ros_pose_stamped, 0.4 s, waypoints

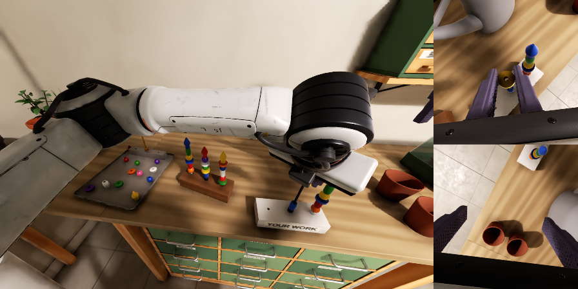R 392 -387 327, 0 0 -100, 94 34 0, 128. L 417 -181 182, 47 -40 -79, -65 -76 0, 27. Base. Head 6 35. Camera 158 9 443, 81 9 -57, 10 -99 0
right_pose: {position: {x: 0.3923, y: -0.3870, z: 0.3273}, orientation: {x: 0.575, y: 0.818, z: 0.000, w: 0.000}}
right_gripper: {position: 0.1280}
left_pose: {position: {x: 0.4169, y: -0.1811, z: 0.1816}, orientation: {x: 0.888, y: -0.326, z: 0.305, w: 0.111}}
left_gripper: {position: 0.0274}
base: {forward: 0.0000, left: 0.0000, turn_left: 0.000}
head: {pan: 0.104, tilt: 0.611}

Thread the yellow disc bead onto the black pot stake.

right_pose: {position: {x: 0.3922, y: -0.3869, z: 0.3273}, orientation: {x: 0.575, y: 0.818, z: 0.000, w: 0.000}}
left_pose: {position: {x: 0.4164, y: -0.1812, z: 0.1613}, orientation: {x: 0.887, y: -0.327, z: 0.307, w: 0.112}}
left_gripper: {position: 0.0004}
base: {forward: -0.0001, left: 0.0000, turn_left: 0.000}
